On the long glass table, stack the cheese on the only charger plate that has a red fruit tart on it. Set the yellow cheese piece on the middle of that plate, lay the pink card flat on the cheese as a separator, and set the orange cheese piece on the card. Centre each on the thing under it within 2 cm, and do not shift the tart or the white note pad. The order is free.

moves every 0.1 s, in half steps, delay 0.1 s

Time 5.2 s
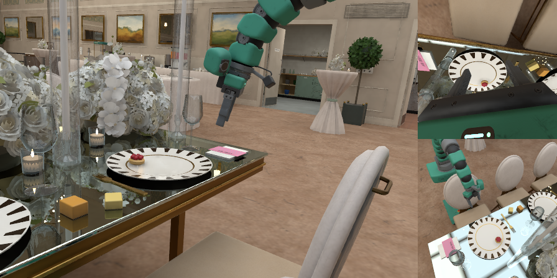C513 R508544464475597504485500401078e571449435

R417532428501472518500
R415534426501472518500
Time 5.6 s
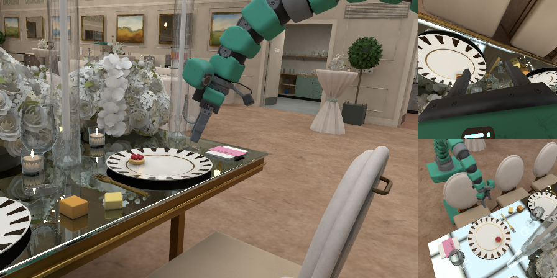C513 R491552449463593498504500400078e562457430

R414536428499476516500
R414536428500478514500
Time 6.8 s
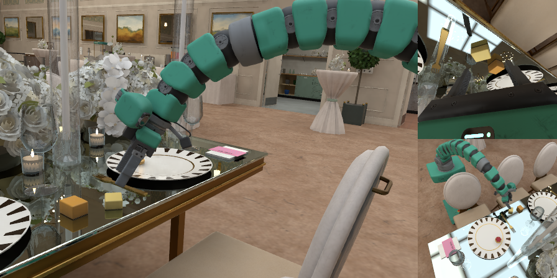C513 R456569421453588489524500403078e539482416

hold
hold
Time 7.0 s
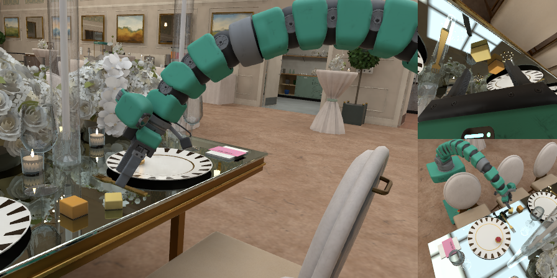C513 R456569421453588489524500403078e539482416

hold
R501494501
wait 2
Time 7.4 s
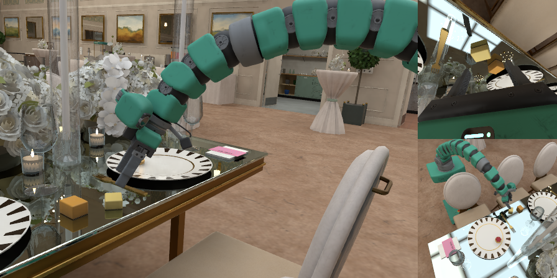C513 R456568421453587489524500403078e539481416

hold
R496510504
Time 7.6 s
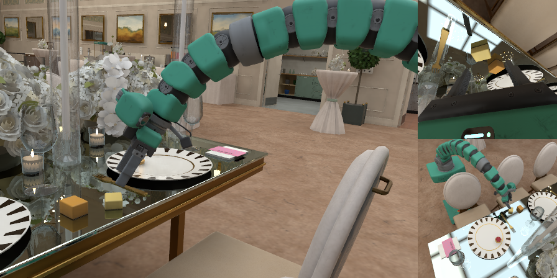C513 R456568421453588489524500403078e539481416

R489526508500502500500
R483542511
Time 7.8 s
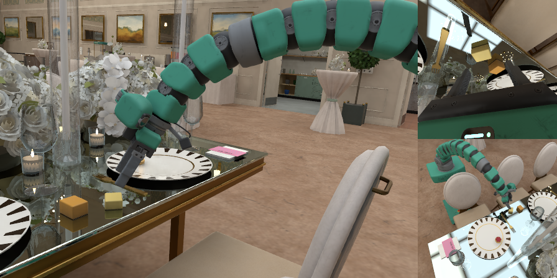C513 R455571422453588489523500403078e538484416

R482546507499502501500
R482542504500502503500
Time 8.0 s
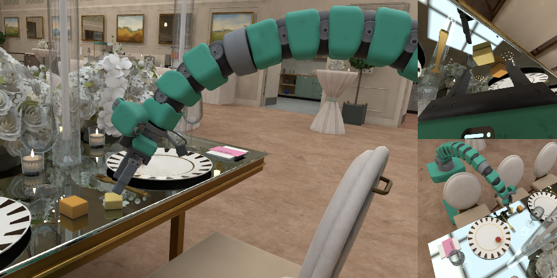C513 R453575423453588489523500403078e537487417

R484532501
R492522497
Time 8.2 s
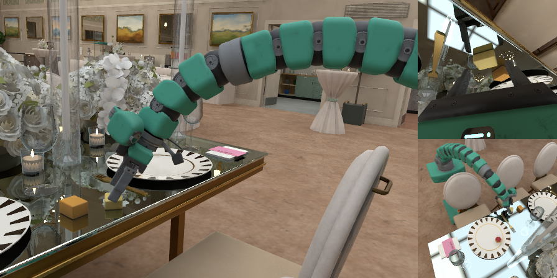C513 R451580423453587489522500402078e534494417

R496514499
R499504499
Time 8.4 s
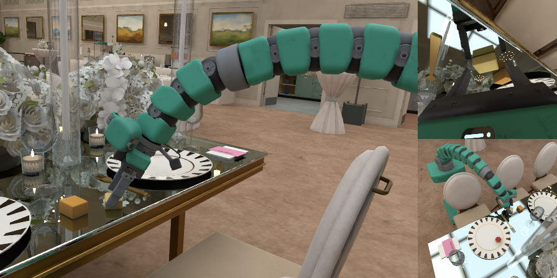C513 R450582423453587489522500402078e534496417

hold
hold
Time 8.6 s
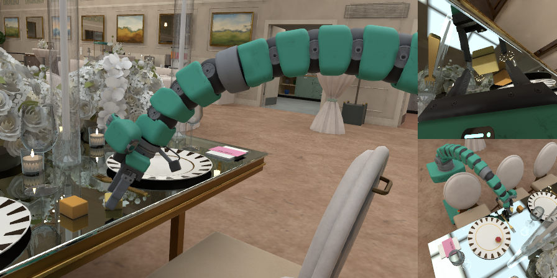C513 R450583423452587489522500402078e534496417

hold
R500496500500500500465
hold
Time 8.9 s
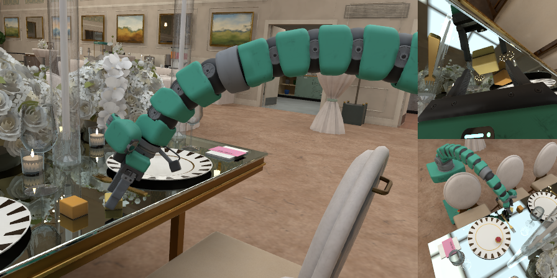C513 R450583423452587489522500402078e534496417

hold
hold
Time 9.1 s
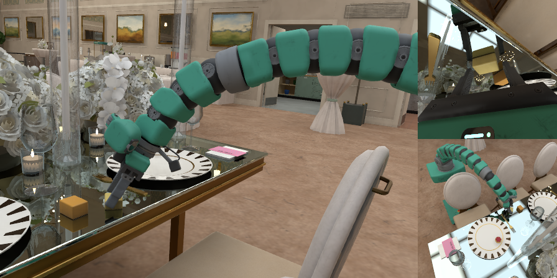C513 R450583423452587489522500402047e534496417

hold
hold
hold
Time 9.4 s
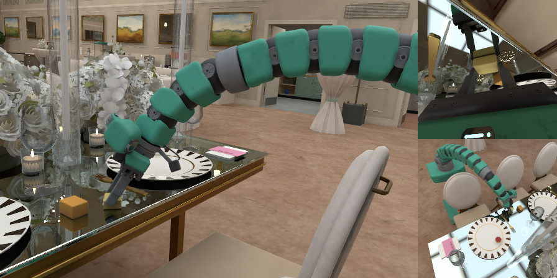C513 R450583423452587489522500402046e534496417

R501496499500500500496
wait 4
R507478504
R514460514
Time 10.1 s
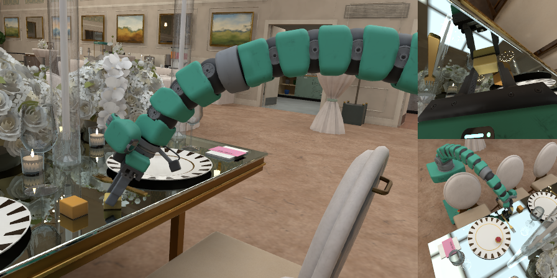C513 R450581423452587489522500402046e534495417

R523446537500502500500
R528448559499506499500
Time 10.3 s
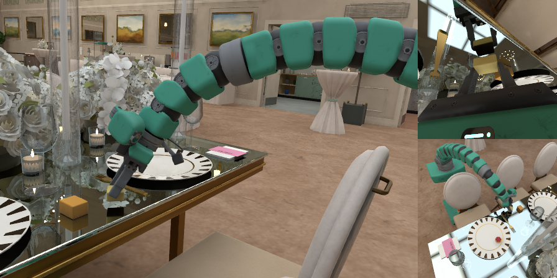C513 R453576427452587490522500402046e536490419

R529452584500514500500
R528462596500520500500
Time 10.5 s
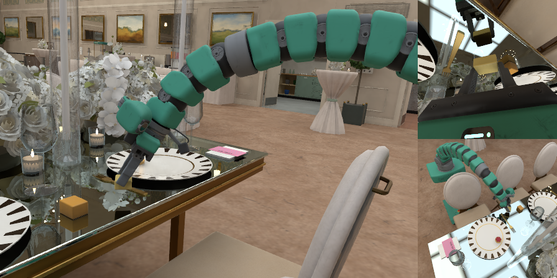C513 R456571435451587491517500401046e539486424

R527478600500524500500
R528486605501528499500
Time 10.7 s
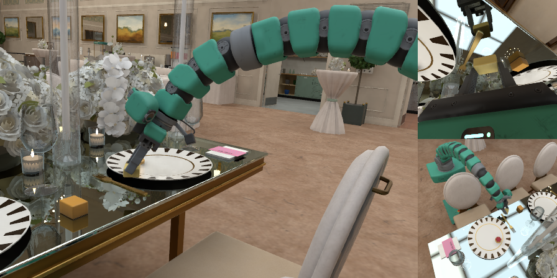C513 R458569446451587495509499400046e542484429

R525490608501532499500
R522492605500532500500
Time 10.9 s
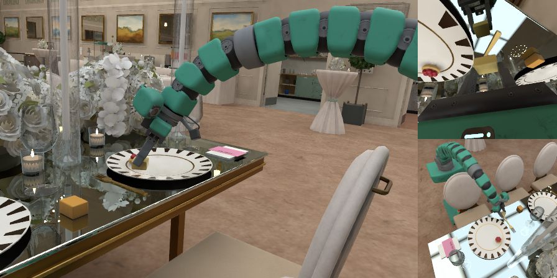C513 R461568457451587501498500400046e544484434

R524498609500532500500
R524500606501532501500
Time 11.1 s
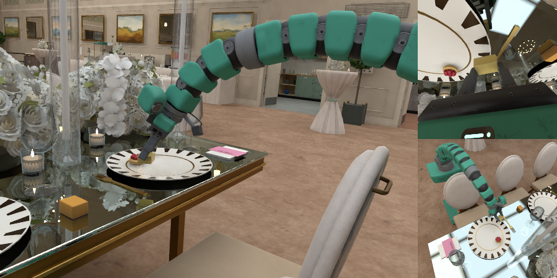C513 R463568469452587506486499401046e545486438

R522500605501530501500
R521504606501528501500
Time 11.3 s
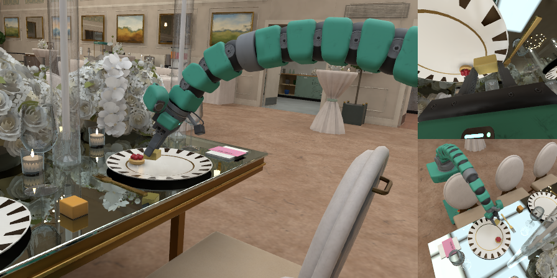C513 R465568480453587511475499403046e546489443

R517518602503524500500
R512524592503518500500
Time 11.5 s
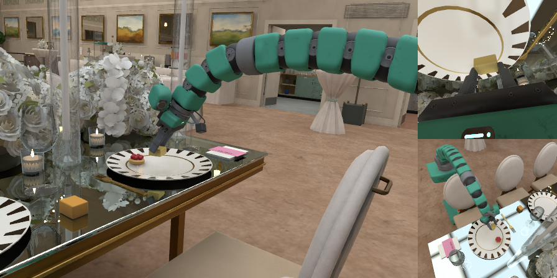C513 R467570490454588516467499406046e545494447

R508530574
R504534550
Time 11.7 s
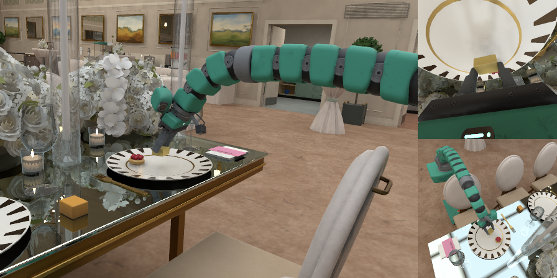C513 R468573499455588518463500407046e545502451

R500532523
R497520511e499538504
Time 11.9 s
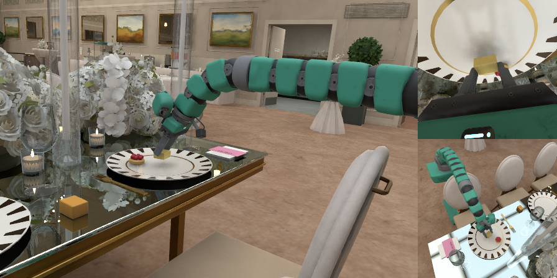C513 R468577502455587518463500407046e545508454

R499512501
hold
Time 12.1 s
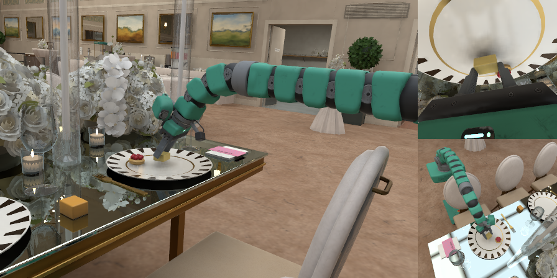C513 R468579503455587518463500407046e545511454

hold
hold
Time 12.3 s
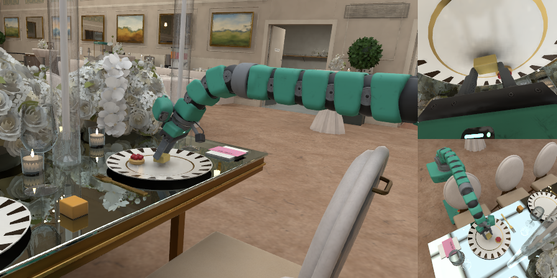C513 R468579502455587518463500407046e545511453

hold
R500498494
R500500492
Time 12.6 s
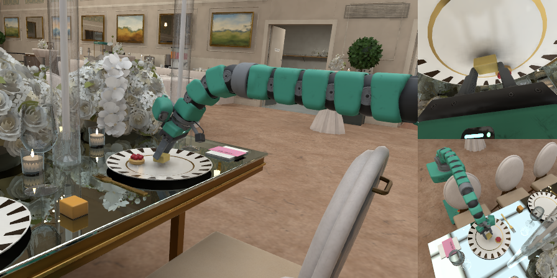C513 R468579502455587518463500407046e545511453

R499500487
R500502489
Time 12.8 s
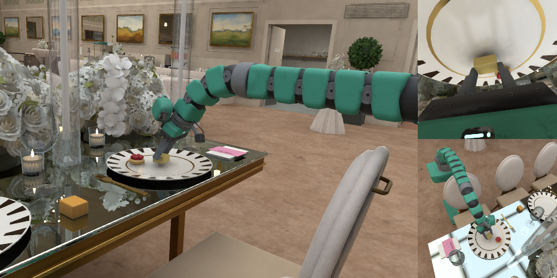C513 R467579501455587518463500407046e544510452

R501506493
R503508497
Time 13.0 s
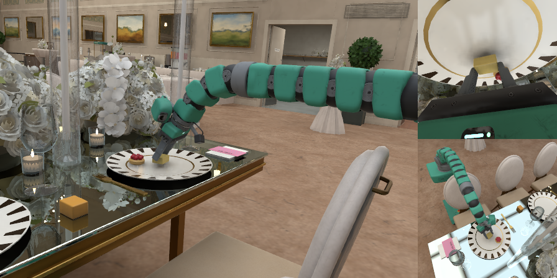C513 R467580500455587518463500407046e544510452

R501506499
R501504499
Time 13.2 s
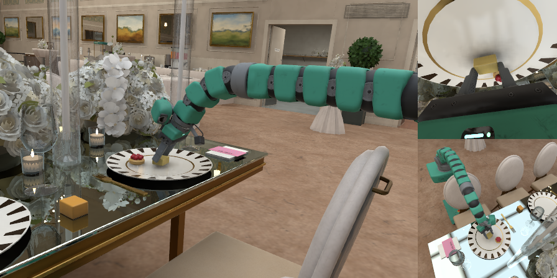C513 R467581500455587518463500407046e544510452

R501506499
R501506499
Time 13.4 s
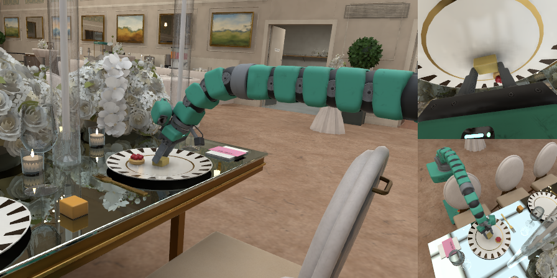C513 R467582500455587518463500407046e544510452

R501496499
hold
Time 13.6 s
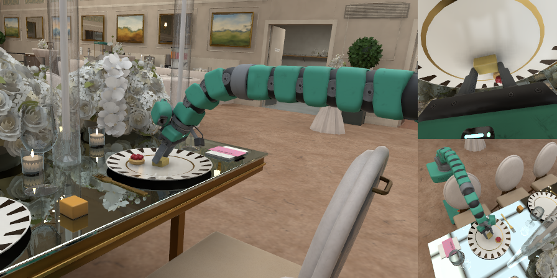C513 R467582500455587519463501407046e544510452

hold
hold
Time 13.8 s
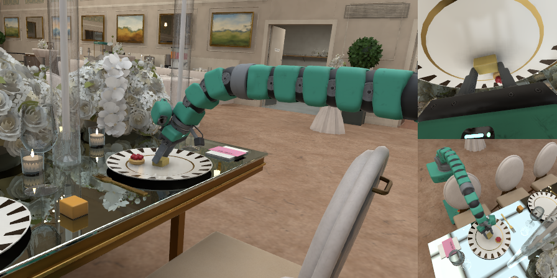C513 R467582500455587518463500407046e544510452

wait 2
R501496499500500500538
hold
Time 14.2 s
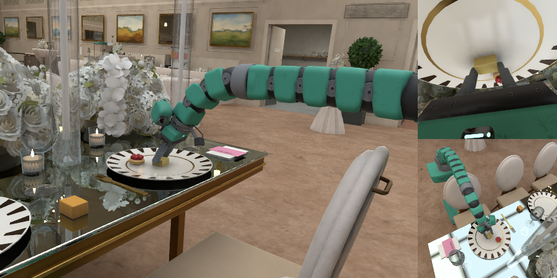C513 R467582500455587518463500407046e544510452

hold
hold
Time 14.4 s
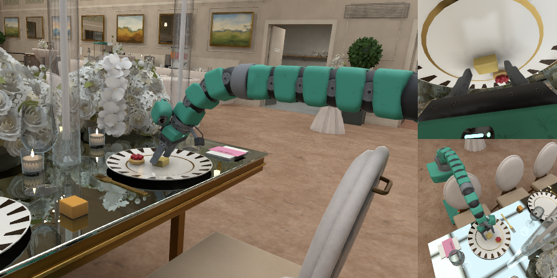C513 R467581500455587518463500407084e544510452

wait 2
R503488500
R511472500
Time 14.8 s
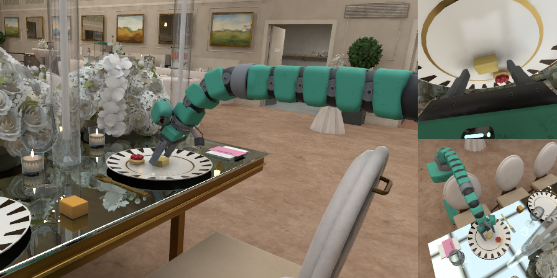C513 R467581500455587518463500407084e544510452

R527456507
R548444523500502500500
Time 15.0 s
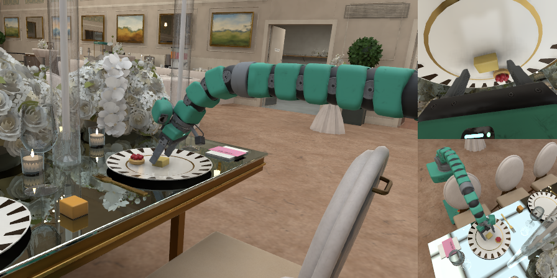C513 R469579500455587518463500407084e546504452

R566446541500504500500
R579458554499506499500
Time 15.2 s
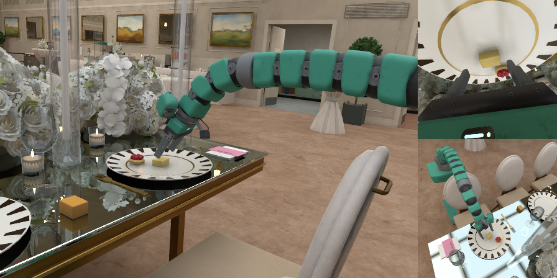C513 R473574502454587519463500407084e548500453

R585472562499508499500
R586484567499510499500
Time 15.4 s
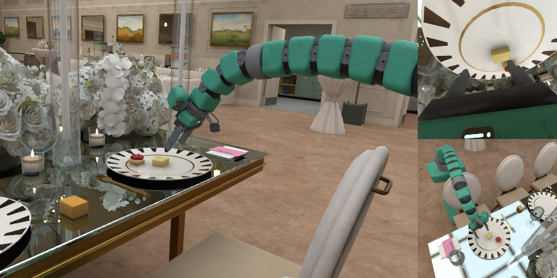C513 R482569509455587520460500408084e557491459

R583488570499512499500
R582494571499510496500
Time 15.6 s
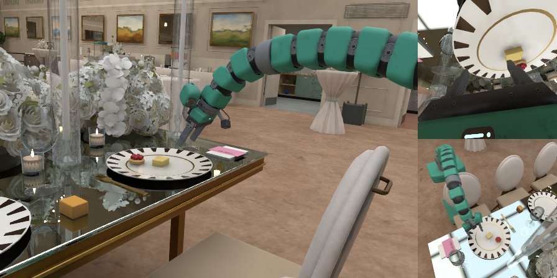C513 R491568516456587521456500410084e562488463

R582498571500512497500
R582500571500512497500
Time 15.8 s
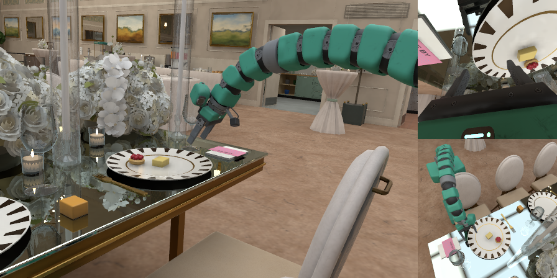C513 R500568524457588522453500412084e567488468

R579502571499510499500
R579506574499510499500e539520540
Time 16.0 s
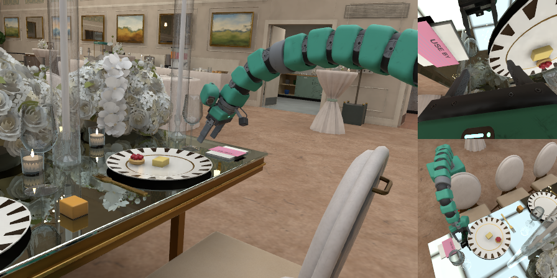C513 R508568531459588524450500414084e572489472

R573512571500510500500e532532535
R568520571501508499500e528540537
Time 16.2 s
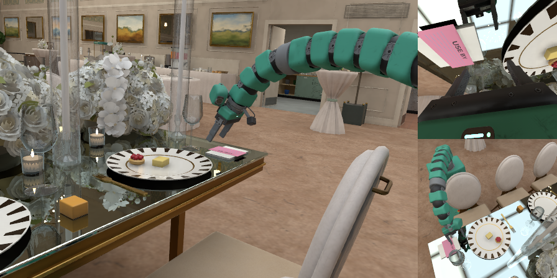C513 R516569539460588525447499416084e575491476

R558532564501506499500
R537536548
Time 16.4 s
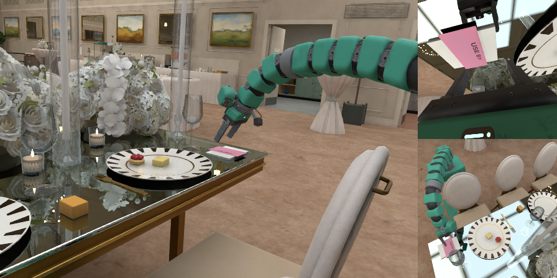C513 R523572546461588526444500417084e578496480

R520534531
R506530517
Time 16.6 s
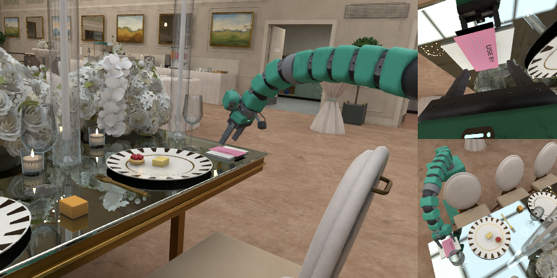C513 R526576551461588526444500417084e579501483

R500514506
R500506503
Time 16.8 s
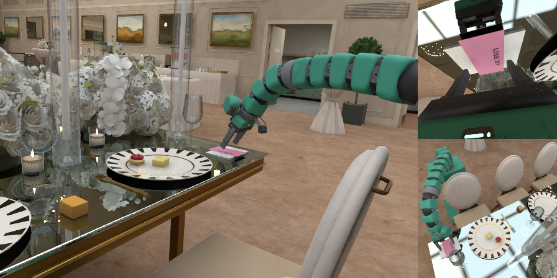C513 R526579552461588526444500417084e579503483

hold
hold
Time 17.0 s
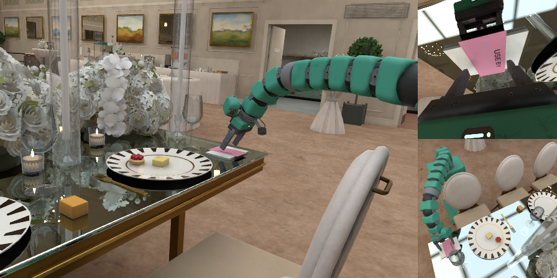C513 R526580553461588526444500417084e579504483

R500496497
hold
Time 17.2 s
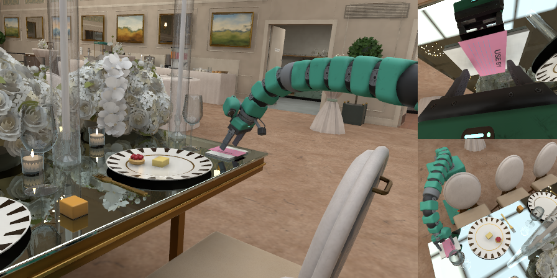C513 R526580553461588527444500417084e579504483

hold
R501500499
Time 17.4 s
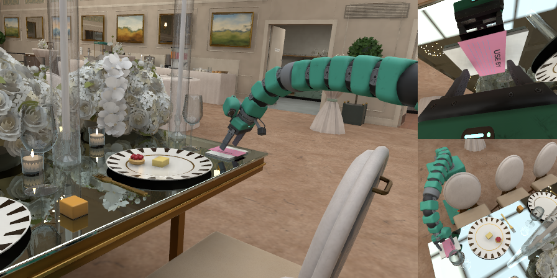C513 R526580552461588527444500417084e579504483

R500502497
R499504496499502501500
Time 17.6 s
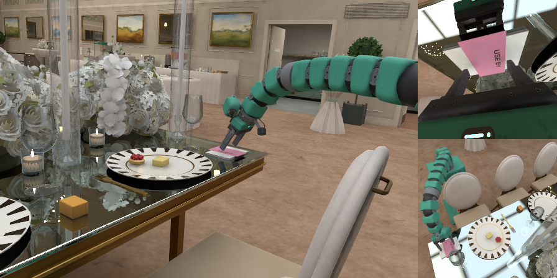C513 R526580552461588527444500417084e578504483

R499504496
R499506496
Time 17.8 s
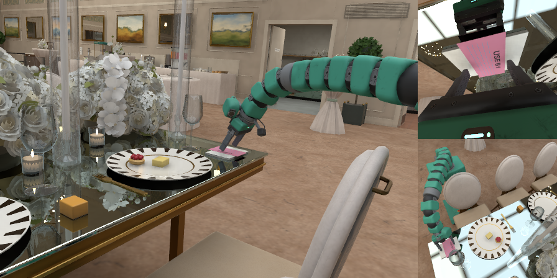C513 R526581552461588526443499418084e578504483

R499506496
R499506496
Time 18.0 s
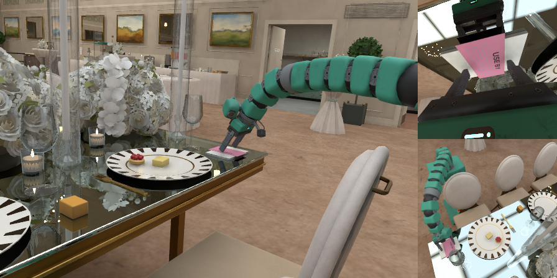C513 R525582552461588526443499418084e578505483

R501504499
R500504500
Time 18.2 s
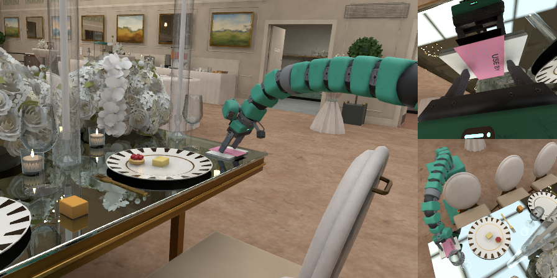C513 R525583551461588526443499418084e578505483

R500506500
R501496499
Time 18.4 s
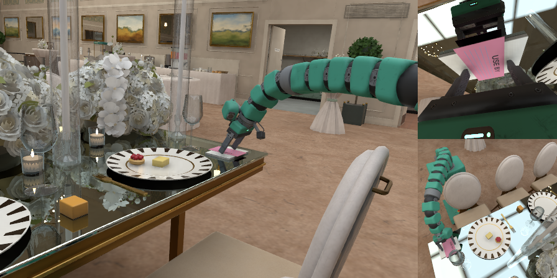C513 R525583552461588527443499418084e578505483

R501496499
hold
